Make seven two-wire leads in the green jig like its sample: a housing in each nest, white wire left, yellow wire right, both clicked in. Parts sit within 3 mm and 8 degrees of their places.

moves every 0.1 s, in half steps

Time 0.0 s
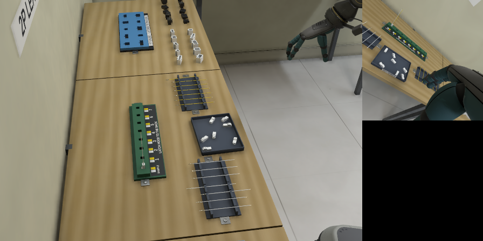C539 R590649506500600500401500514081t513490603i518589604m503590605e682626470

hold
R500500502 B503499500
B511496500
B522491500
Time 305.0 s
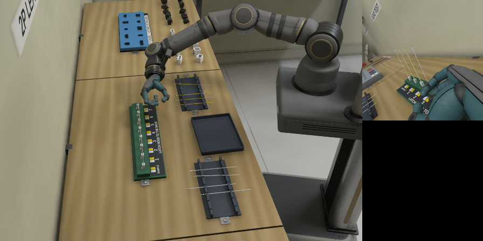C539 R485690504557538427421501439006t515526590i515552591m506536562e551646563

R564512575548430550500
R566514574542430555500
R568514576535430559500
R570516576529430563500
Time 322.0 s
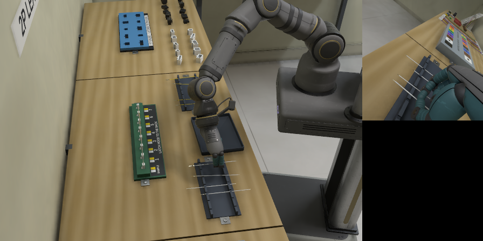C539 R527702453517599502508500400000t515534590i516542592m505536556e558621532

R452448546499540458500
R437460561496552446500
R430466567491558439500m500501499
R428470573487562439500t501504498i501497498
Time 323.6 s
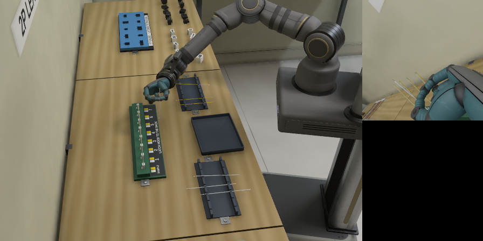C539 R482679493528499404404503472000t515534590i517542592m505537554e557643574

R420502492471530492500
R441504481
R461504481
R481502486
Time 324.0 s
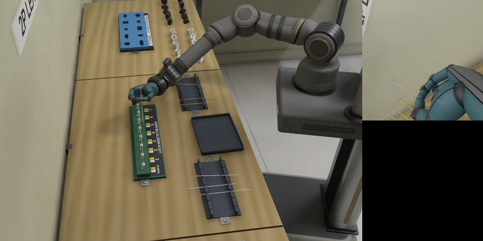C539 R471679492515486402401504484000t515534590i517542592m505537554e553652570

R493500493
R498498498500502500500
R500498500
hold
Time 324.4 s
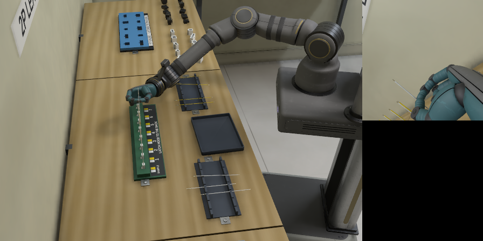C539 R469679491514486402401504485000t515534590i517542592m505537554e553653569

hold
R500502500504500500500
R498504498508500501500
R496506496512500499500
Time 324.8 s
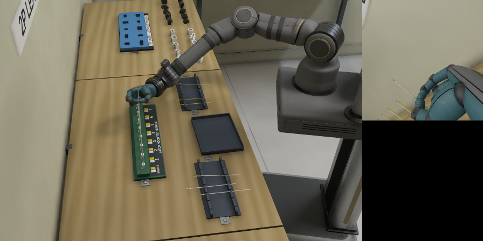C539 R469680491514488402401504486000t515534590i517542592m505537554e553652569

R496506496512500499500
R496508496t501505497m500500501
R498508498
R500508498
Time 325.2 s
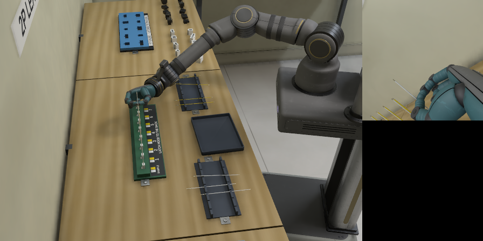C539 R469681490514493401401505486000t515534590i517542592m505537555e552651567

R500508500
R500508500i500496498m500500499
R500508502
R500506502
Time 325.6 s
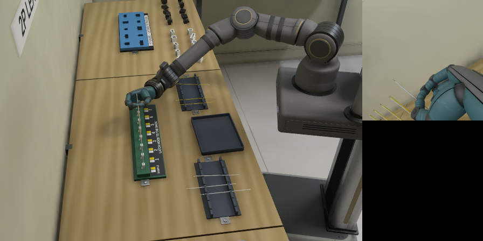C539 R469683490514493401401505486000t515534590i517542592m505537554e552652567

Rm500501498
hold
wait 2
R500500500t502509494i501493496m500499501
R500502500t502511493i501492495
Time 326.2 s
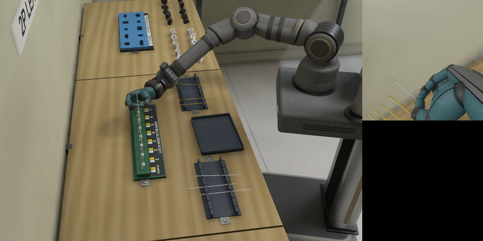C539 R468683490514493401401505486000t515534590i516542592m505538553e552652567

R500504500t503512492i502491494m500499502
R502506500
R502508500t503513492i502490494
R500508502
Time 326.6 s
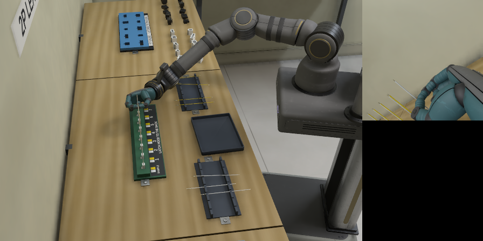C539 R469684489514493401401505486000t515534590i516542592m505537554e552653567

R500510502t503514490i502489493m500501500
R500514502
R502516500t503515489i502488491m500500499
R500518500
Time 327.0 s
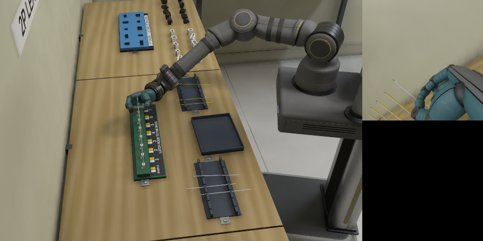C539 R469685490514492401401505486000t515534591i517542592m505538554e552654566

Rt503516488i503487491m500500499
hold
R500508502
hold
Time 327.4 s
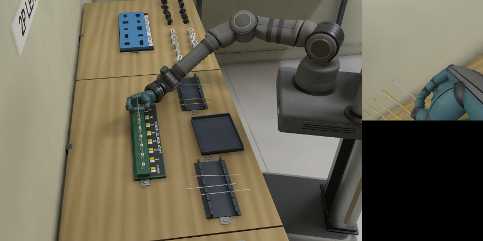C539 R469686489514492401401505486000t516534591i516542592m505538553e552655566

hold
hold
R500504502t501509494i501493496
R500500502t499500500i500500501
R500498502t500499500i500501500
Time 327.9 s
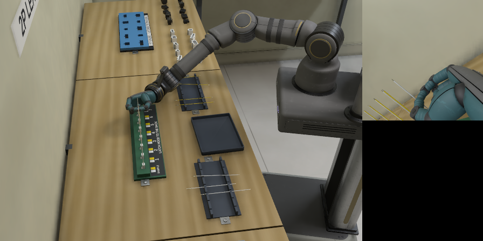C539 R469687490514493401401505486000t516533591i517541592m505538553e552655566

Rt499498500i499502501
R501496514502498500500t500497499i500503500
R506496529504496502500t500497500i499504500
R516496547514486503500t499492500i498509500m500499504
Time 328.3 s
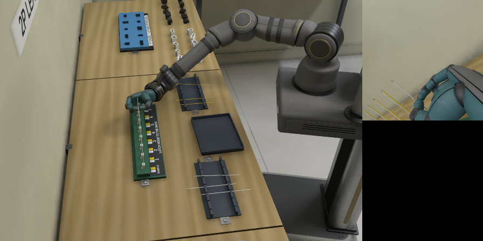C539 R469686491515494401401505485000t516531591i516545592m505538553e552654567

R528500556523472508500t499495500m500499506
R539502559539454513500t499497500m500499506
R552508556551440520500i500502499m500500505
R558510553556432527500m500500503
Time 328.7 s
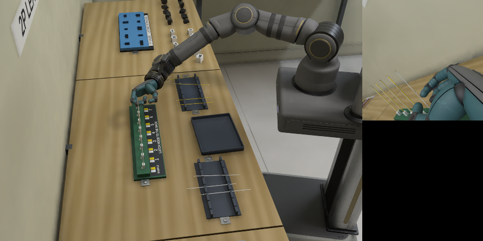C539 R476688501536514408407503465006t515526591i515552592m505536560e552648566

R562512551556430533500
R564512549553428540500m500500501
R566512547550428546500
R568512548544428550500
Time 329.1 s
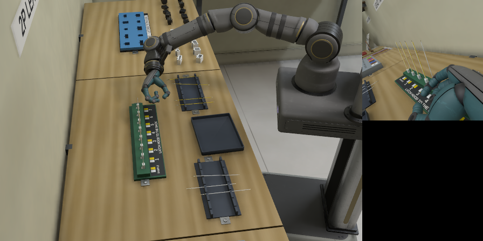C539 R487691510560550438428502431006t515526591i515552591m505536562e551644561

R570512550540428553500
R572514550534428557500
R574516550527430560500
R574516550519430564500
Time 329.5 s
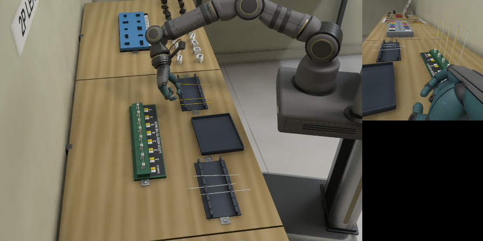C539 R499695520556580477461502408006t515526591i515552591m505536562e554633561

R576516550513430563500
R576516552509430563500
R572516550503436560500
R557514541500448548500
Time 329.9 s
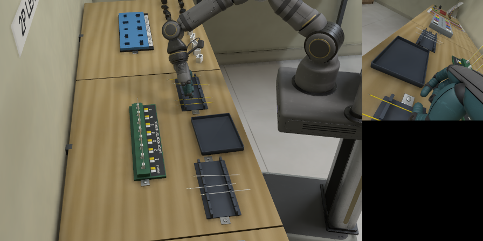C539 R511698529527596500500500400006t515526591i515552591m505536562e564618566

R542510529497464534500
R523506516499480518500
hold
hold
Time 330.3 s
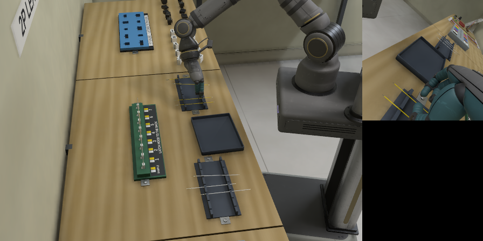C539 R516700533511599502516501401006t515526591i515552591m505536562e570614568

hold
hold
R498508504
R497520508500504498500
R495536514500506496500
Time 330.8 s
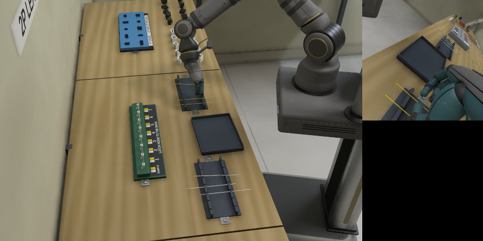C539 R516701534512599502516501401006t515526591i515552591m505536562e569615569

R495546516500508494500t500503500i500498500
R495540512t500505500i500495500
R498528506
Rt500503500i501495500
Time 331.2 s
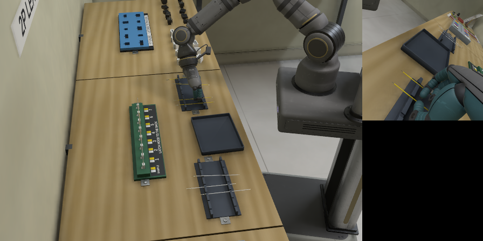C539 R515708535514599502512500401000t515530591i515549592m506536562e566619570

Rt500503500i501495500
Ri501495500
Rt500504500i500496500
Rt500504500
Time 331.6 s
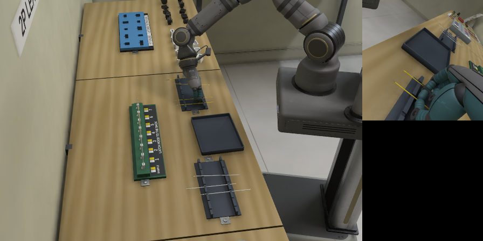C539 R515708535514599502512500401000t515533591i516543592m506536562e566619570

Rt500500499i500499499
Rt500501498i500497498
Rt501502497i501496497m500500498
Rm500500497
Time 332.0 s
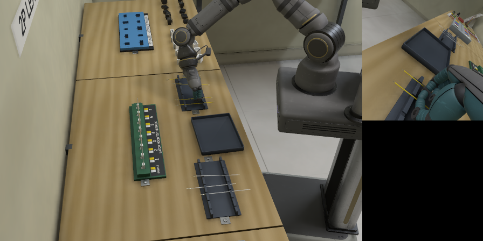C539 R515708535514599502512500401000t515533590i516543591m506536562e566619570

R500498502t501503498
R500488502t500504498m500500497
R500474500
R494454496500506494500m500500497
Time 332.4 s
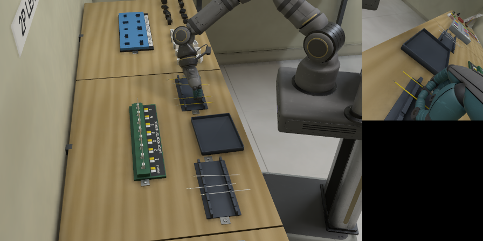C539 R515707536514599502512500401000t515533590i516542591m506536558e567618570

R485442489501512486500
R468440477500526472500
R453448466499540460500m500500498
R441460457496552448500
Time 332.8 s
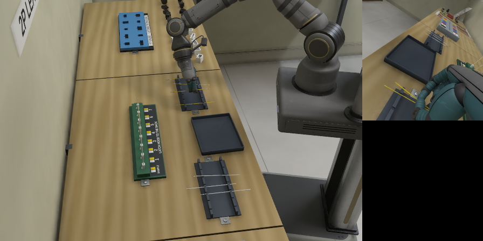C539 R512698533524597501503500400000t515533590i516542591m506536556e565618567

R434468453493558441500
R432472450487560439500m500501498
R432472452483562438500
R433474455477562440500
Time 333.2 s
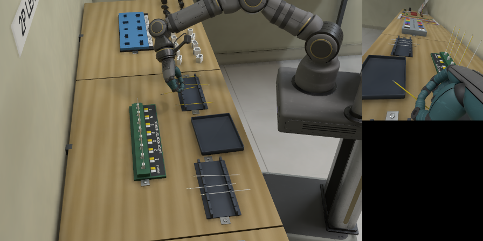C539 R502692524553583483469500405000t515533590i516542591m506537553e555631562

R435474455470564443500
R437474455466564447500
R437474455462564451500
R439474455455564454500
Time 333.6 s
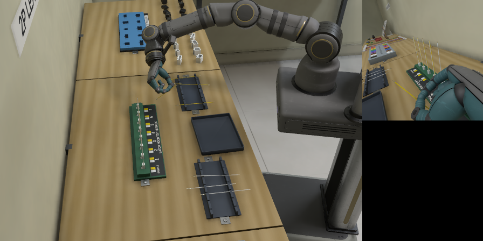C539 R491687515564557449437501422000t515533590i516542591m506537553e551642561

R439476455451564458500
R441476455447564462500
R442476451445564465500
R445484437444564471500
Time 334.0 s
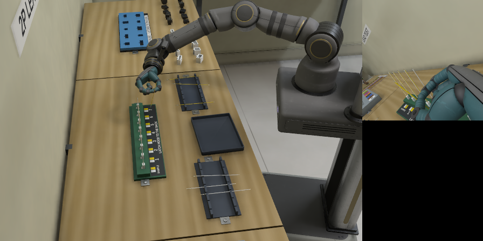C539 R479681505545517413411501454000t515533590i516542591m506537553e552645565

R448494426448560478500
R459500433459548485500
R472500450471534492500
R486498475484520497500
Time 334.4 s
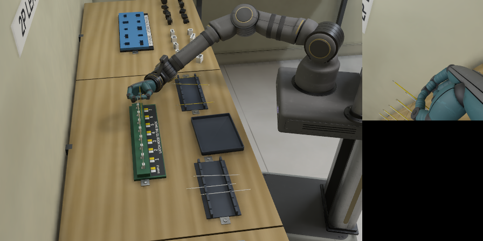C539 R470679494518488402402503481000t515533590i516542591m506537553e553651568

R495498490
hold
hold
R502500500500500500500
hold
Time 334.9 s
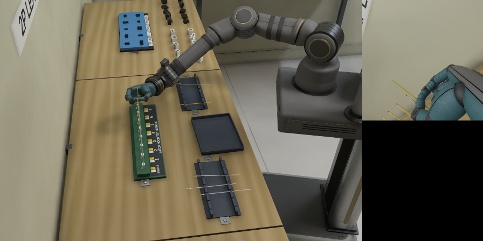C539 R469679492514485402401503486000t515533590i516542591m506537553e553652568

hold
R500498502
hold
R500498500
R500504494498500500500
R499510490496500502500
R499512492
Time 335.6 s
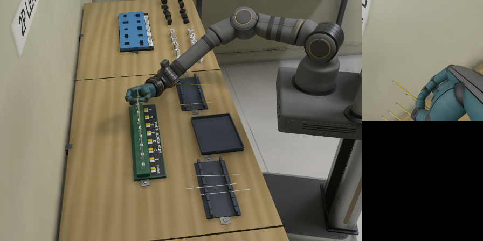C539 R469679492514485402401503485000t515533590i516542591m506537553e552653568

R498510496
R500508498
R500508500
R500510500
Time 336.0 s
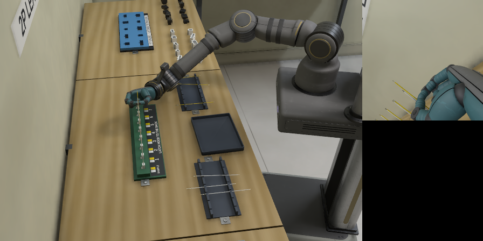C539 R469681491514484402401502485000t515533590i516542591m506537553e552655567

R500510500
hold
hold
hold
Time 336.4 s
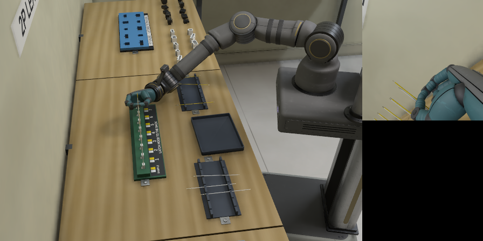C539 R469683490514484402401502485000t515533590i516542591m506537553e552656566

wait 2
R500500502t501507497i501492495m500500501
R500502502t502512494i503488492
R500504502t502514492i503487490
R500506500i503486489
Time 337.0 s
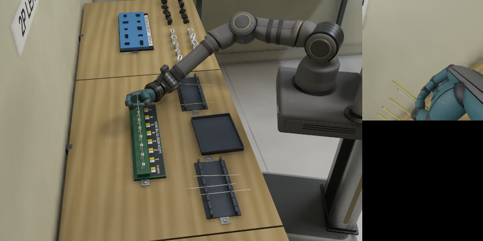C539 R468683491514484402401502485000t515534590i516542591m506537554e552656566

R500506500t502515491m500500499
R502506500
R502510502
R500514502
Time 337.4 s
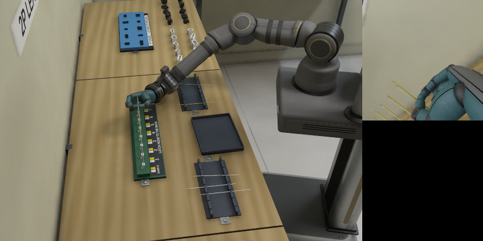C539 R469684490514484402401502485000t515534590i516542591m506537553e552657566

R500516502
R500518500
hold
hold
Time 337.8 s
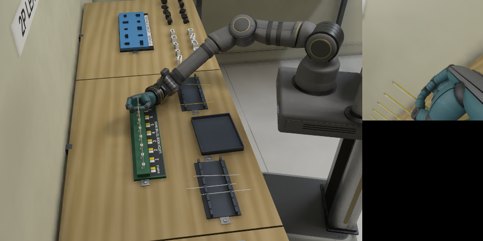C539 R469686491514483402401502485000t515534590i516542591m506537553e551659565

hold
hold
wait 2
R500504502t501508496i502492495
R500500502t500501500i500499500
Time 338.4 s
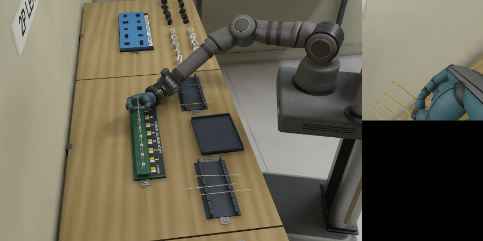C539 R469686491514483402401502485000t515534590i516542592m506537553e552658565

Rt500499500i500501500
R500500502t500498500i500502500
R511498513502498500500t500497500i500503500
R528496524504494500500t500495500i499506500m500500502
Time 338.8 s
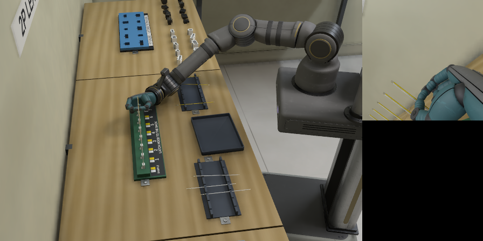C539 R469686491514484402401502485000t515532591i516544592m506537553e552658566

R570496522516482503500t500493500i499509500m500499505
R608500507529468508500t500496500i499507500m500500505
R618504477545452516500m500500505
R604508448556442523500m500500505
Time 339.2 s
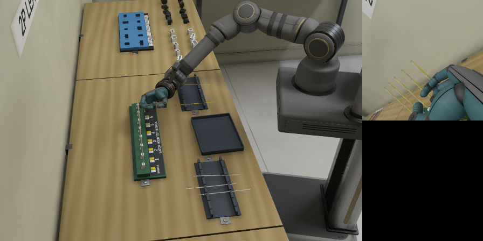C539 R484686492529499404404501471006t515527591i515552592m506537558e555648573

R584512426560434529500
R571512415559432535500
R567512413555432542500
R565510411550432546500
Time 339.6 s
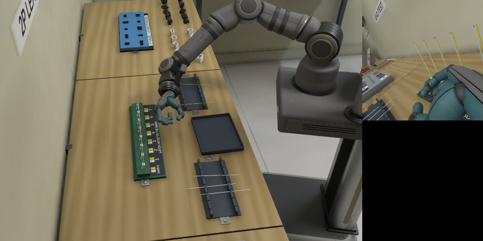C539 R497690481556533424419501441006t515526591i515553592m506537562e552636559

R567512411546434552500
R569512411542434555500
R571512413535434559500
R573512414529434563500
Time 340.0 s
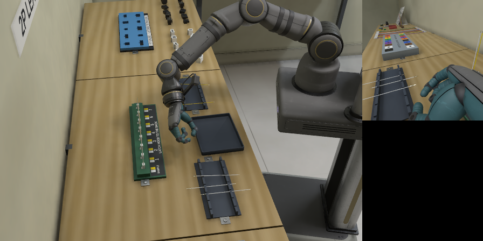C539 R510694465562571467453501412006t515526591i515553592m506537562e552630543

R575514414523434566500
R575516416517434568500
R575516418509436565500
R570516425503440562500
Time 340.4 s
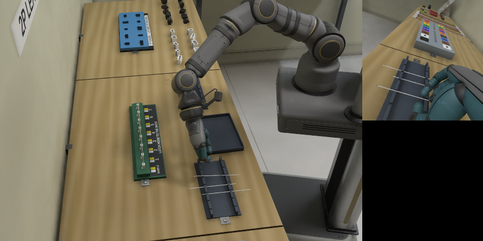C539 R522698451536593497490500401006t515526591i515553592m506537562e556624530

R559512440498452550500
R541508459497466536500
R522502480498480520500
R509500493499492508500
